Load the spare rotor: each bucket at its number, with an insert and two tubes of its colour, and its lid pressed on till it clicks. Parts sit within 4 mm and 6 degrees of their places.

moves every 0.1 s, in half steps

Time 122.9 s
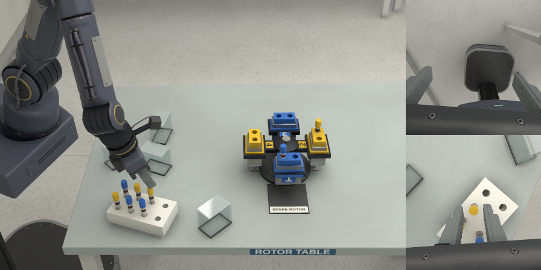C540 R457727479530595513540500408026e426601506 L344666651500600500589500455110e288595597

R498536500
R498536500
R496534497
R498528498
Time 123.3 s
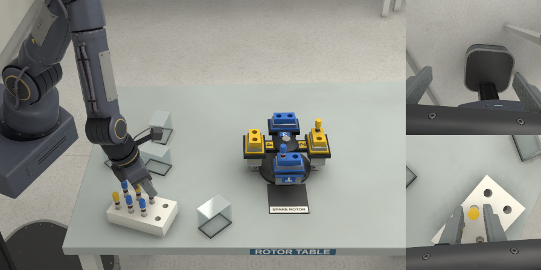C540 R457735480530595513540500408026e433606502 L344666651500600500589500455110e288595597

R498516498
R498504500
hold
R498498502500500500481
hold
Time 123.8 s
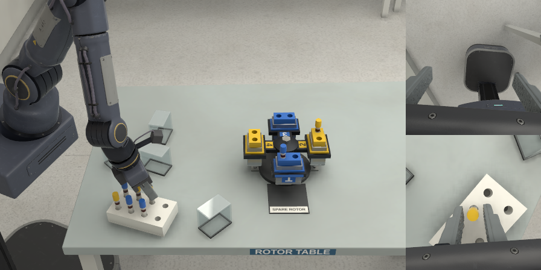C540 R457736480530595513540500408026e434608501 L344666651500600500589500455110e288595597

hold
hold
hold
hold
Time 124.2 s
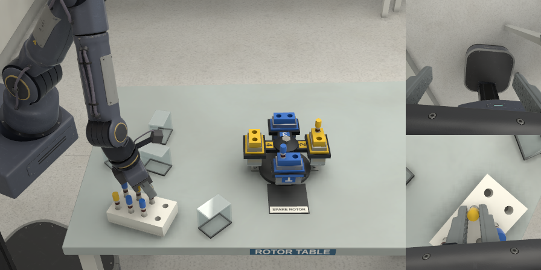C540 R457736480530595513540500408014e434608501 L344666651500600500589500455110e288595597

hold
hold
R498482498
R500464498
R504448501
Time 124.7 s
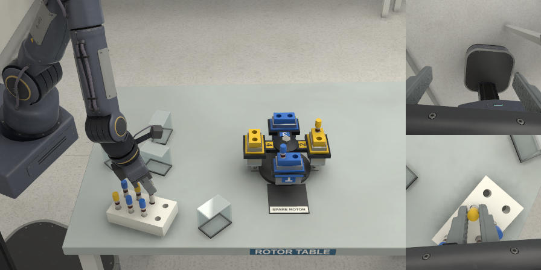C540 R457731480530595513540500408014e432606503 L344666650500600500589500455110e288595597

R514440504500502500500
R539448512500506500500
R564458520500508500500
R584464523500510500500
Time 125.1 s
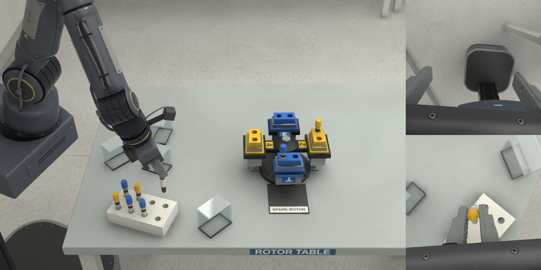C540 R467721483530595511536500407014e423600508 L344666651500600500589500455110e288595597

R595462527500512498500
R595460527500512498500
R595460529500512500500
R595460529500512500500
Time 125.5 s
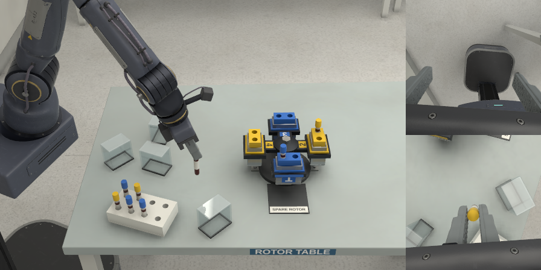C540 R488713489531595508528499404014e424599510 L344666651500600500589500455110e288595597

R593462528500514498500
R595460527500514498500
R593460526502512500500
R595460527502512500500
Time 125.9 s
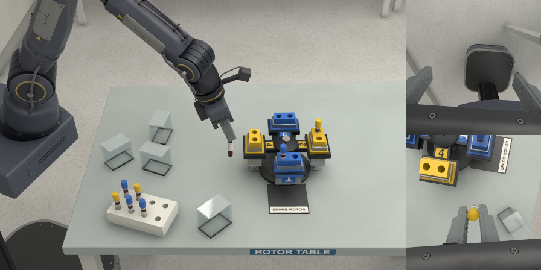C540 R509704495531595506519500402014e430602514 L344666651500600500589500455110e288595597

R593462526500512498500
R593460528500512498500
R595462529500512500500
R595476527500512500500
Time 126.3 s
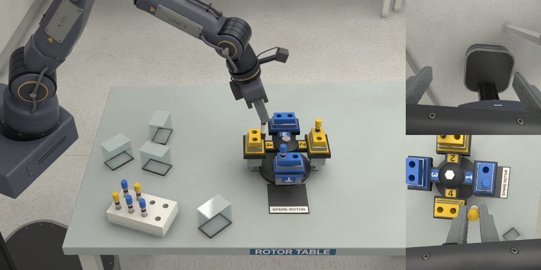C540 R530697501531595503510500401014e440609519 L344666651500600500589500455110e288595597

R599490527500512498500
R597510527498512498500
R595524527498512498500
R591530526500512498500
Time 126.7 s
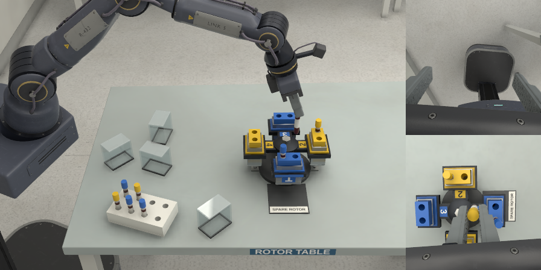C540 R551700507531595500501499400014e455625524 L344666651500600500589500455110e288595597

R587530523500512498500
R566522518500508498500
R543512513501504496500
R519502507
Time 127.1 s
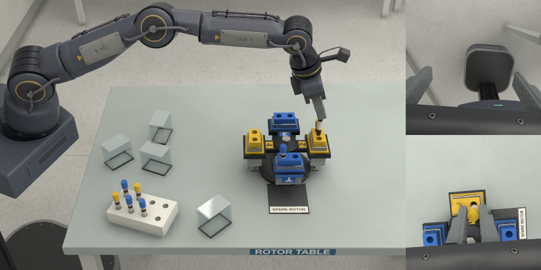C540 R563705511532595498496499400014e467645523 L344666651500600500589500455110e288595597

hold
hold
R498496500500500500500
hold
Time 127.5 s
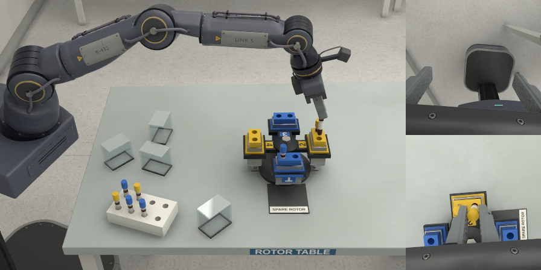C540 R564705511532595498496499400014e467646523 L344666651500600500589500455110e288595597

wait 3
R496496499
hold
R496496499
hold
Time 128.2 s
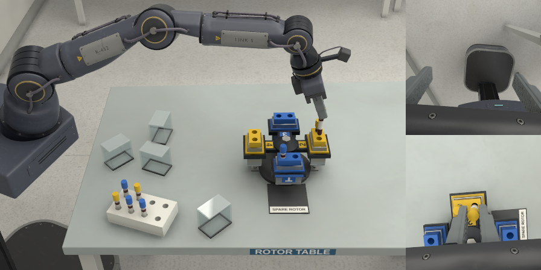C540 R564705511532595498496499400014e467646523 L344666651500600500589500455110e288595597

hold
R496506497
R496516497502500498500
R496526499
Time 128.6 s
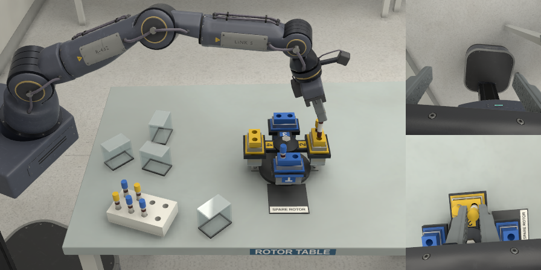C540 R563708511533595499496500400014e467646523 L344666651500600500589500455110e288595597

R498532500
R498542500
R496546497
R496538499
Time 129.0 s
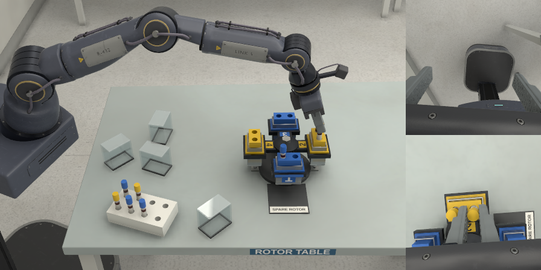C540 R563717511533595499496500400014e468648524 L344666651500600500589500455110e288595597

R496524499
R496512499
hold
hold
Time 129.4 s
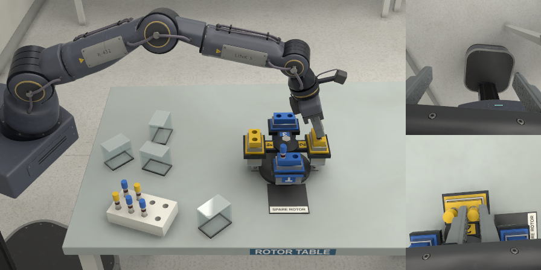C540 R563719511533594499496500400014e468649524 L344666651500600500589500455110e288595597

hold
hold
hold
R498498500500500500510
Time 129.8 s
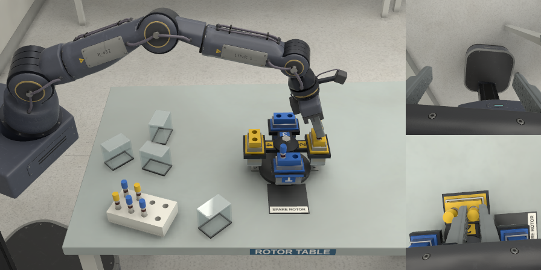C540 R563719511533595499496500400014e468649524 L344666651500600500589500455110e288595597

R498498500500500500504
hold
hold
hold
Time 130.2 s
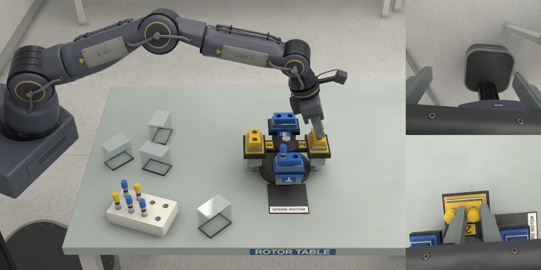C540 R563720511533595499496500400018e468649524 L344666651500600500589500455110e288595597

hold
hold
hold
hold
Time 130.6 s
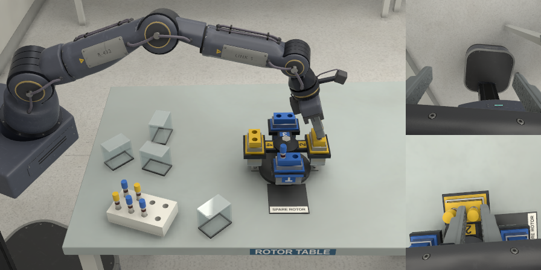C540 R563720511533595499496500400018e468649524 L344666651500600500589500455110e288595597

hold
hold
R498480500
R496464499
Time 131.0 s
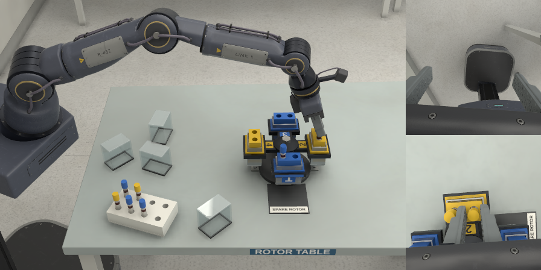C540 R564717511533595499496500400018e468649524 L344666651500600500589500455110e288595597

R492454499
R486458496500502500508
R466470487500504502500
R441482479499504504500
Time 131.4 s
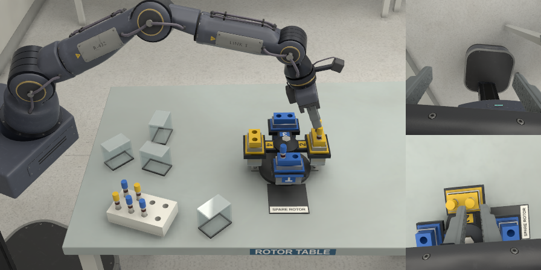C540 R559710509532595498494500400025e465641524 L344666651500600500589500455110e288595597

R417490473499506504500
R402492469499508504500e448412510
R396496466499508506500
R394500466501508506500
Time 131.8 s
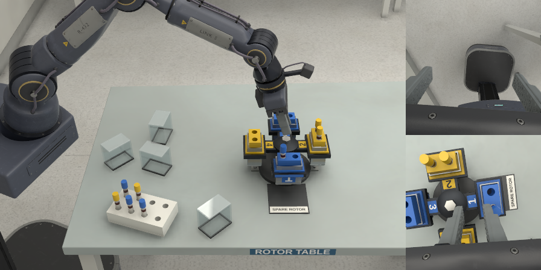C540 R539709503529596496489499401026e454623526 L344666651500600500589500455110e288595597

R394502466501508506500
R392504465501508506500
R394506466501508506500
R394508466501508506500
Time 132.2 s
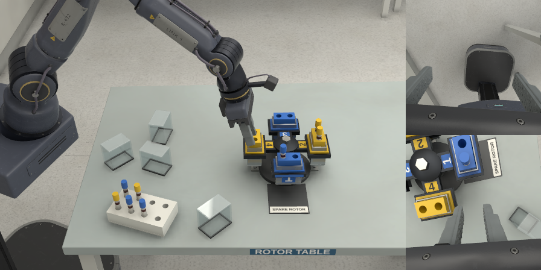C540 R516711495525597496483500401026e443611522 L344666651500600500589500455110e288595597

R396508466501508506500
R398510466501508506500
R396512466501508506500
R396514466501508506500
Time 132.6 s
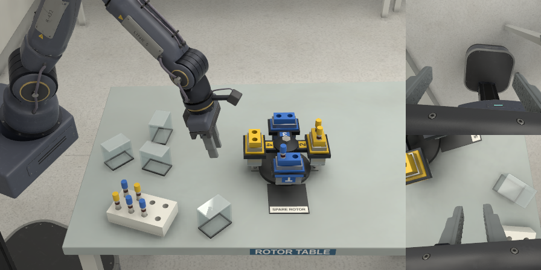C540 R494713488521598495477500403026e432603517 L344666651500600500589500455110e288595597

R396516466501510506500
R396518466501508506500
R398520466501508506500
R400522467501508506500
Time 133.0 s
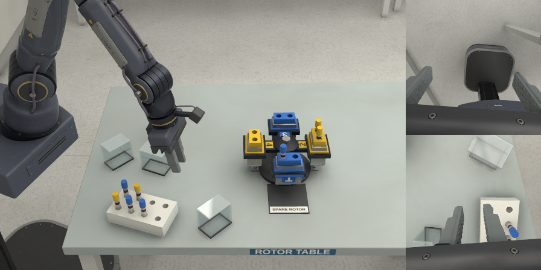C540 R473718481517598495471500404026e424599513 L344666651500600500589500455110e288595597

R400524467501508506500
R398524466501508504500
R402524469501508504500
R413522473501506504500
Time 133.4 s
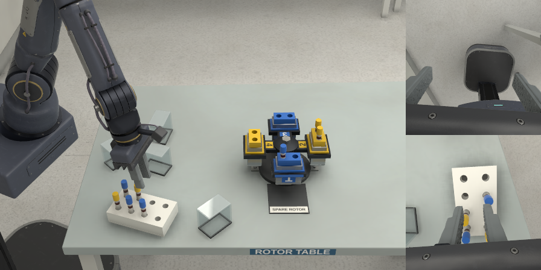C540 R452723475513599495466500406026e420598511 L344666651500600500589500455110e288595597

R435518478501506504500
R454514485501504504500
R475508492
hold
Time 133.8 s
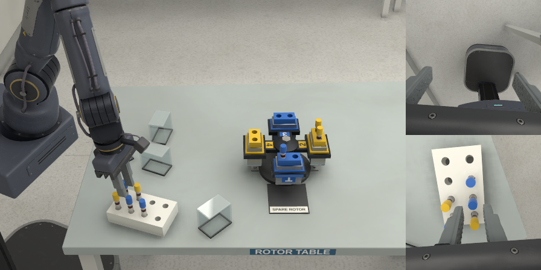C540 R444725472511599495463500407026e422599510 L344666651500600500589500455110e288595597

hold
hold
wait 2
R500500498
hold
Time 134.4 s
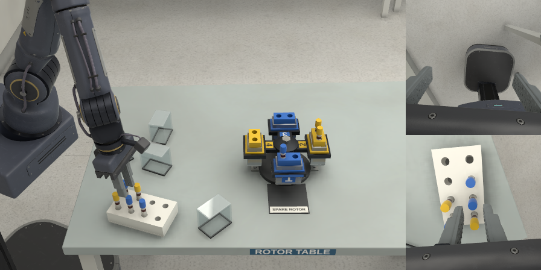C540 R444726472511599495464499407026e422599510 L344666651500600500589500455110e288595597

hold
hold
R500514500
R500528502500500498500
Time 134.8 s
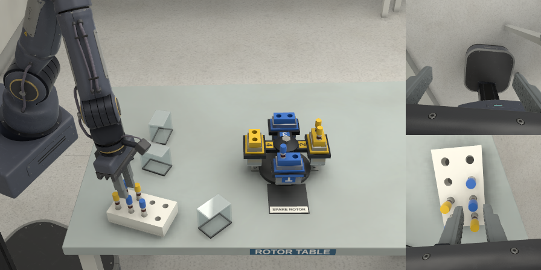C540 R444728472511599495464500407026e424600509 L344666651500600500589500455110e288595597

R498536502
R498534500
R498532500
R498528500
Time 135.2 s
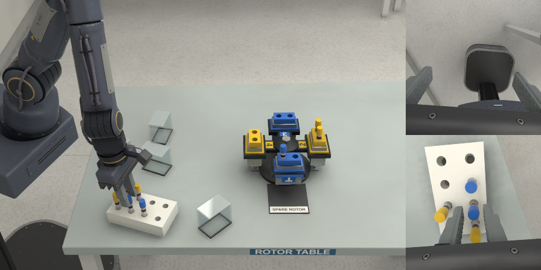C540 R444735472511599495463500407026e432605506 L344666651500600500589500455110e288595597

R498516500
hold
hold
R498498500500500500481
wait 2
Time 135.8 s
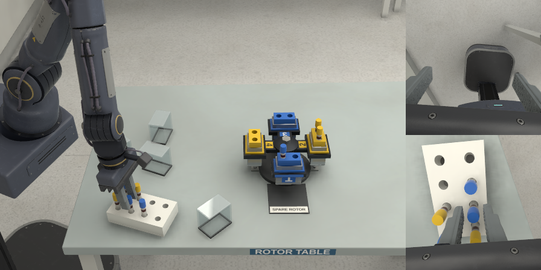C540 R444737472511599495463500407026e433606505 L344666651500600500589500455110e288595597

hold
hold
hold
hold
hold
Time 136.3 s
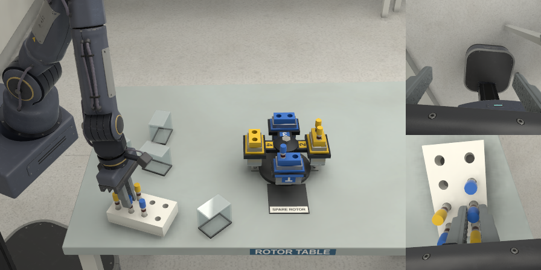C540 R444737472511599495463500407014e433606505 L344666651500600500589500455110e288595597

R498482500
R500462500
R500442500
R502430502
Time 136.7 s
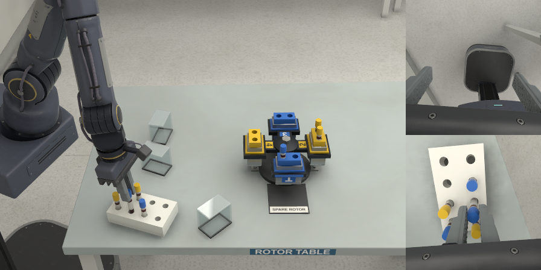C540 R444729473512599495464500407014e427601509 L344666651500600500589500455110e288595597

R506418503
R509420505500498500500
R515440506
R522462513500498502500
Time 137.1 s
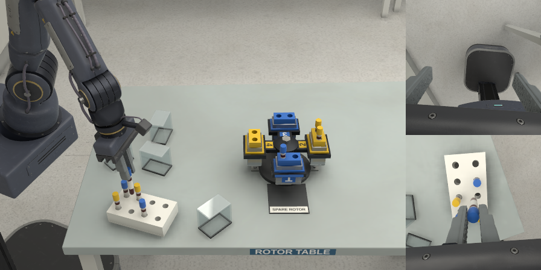C540 R447714474512599495464500407014e406593510 L344666651500600500589500455110e288595597

R546478527500496502500
R567486540500494500500
R582490549500492500500
R589490554500492500500
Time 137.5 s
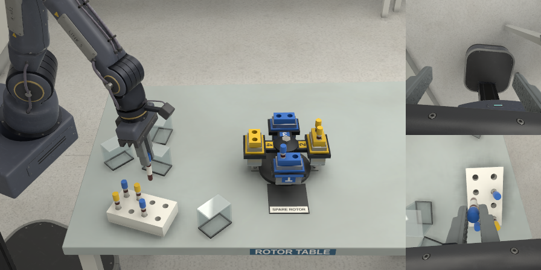C540 R460710482511599495468499405014e408594510 L344666651500600500589500455110e288595597

R589490556500492498500
R591488556500492498500
R591488556500490498500
R591488556500490500500
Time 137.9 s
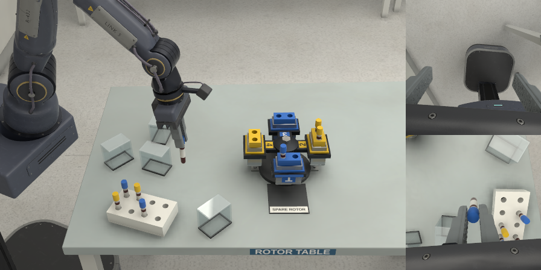C540 R480708494512599496474499403014e417596511 L344666651500600500589500455110e288595597

R589488554502492500500
R589488554502492498500
R591488556500492498500
R589488556500492498500
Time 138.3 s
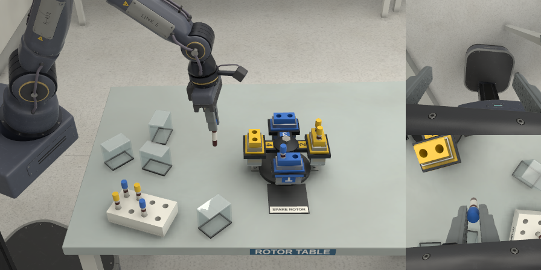C540 R499706506511599497480499402014e429602516 L344666651500600500589500455110e288595597

R587488554500492498500
R591488554500490498500
R591492554500490500500
R589496554500492500500
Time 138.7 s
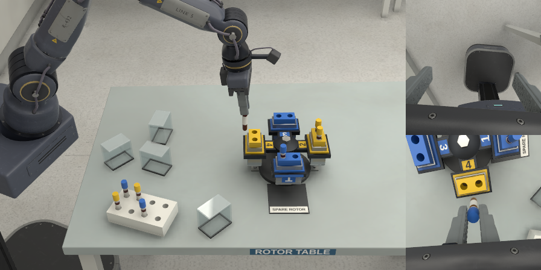C540 R519704518511599498487499401014e442610522 L344666651500600500589500455110e288595597

R589498554500492498500
R591498554500492498500
R587500552500492498500
R580502548500492498500
